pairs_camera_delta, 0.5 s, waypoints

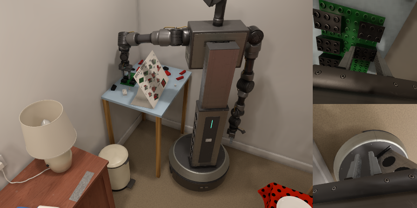R 630 315 2124, 1 87 50, -38 47 -80, 20. L -262 -238 2204, 0 78 62, -94 -22 27, 46. Base. Camera 2042, 0 -77 -63

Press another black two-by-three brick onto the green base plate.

R: position x=+0 y=+0 z=+0 | L: position x=+0 y=+12 z=+10 grip=-10 | base forward=+0 left=+0 turn_left=+0.0
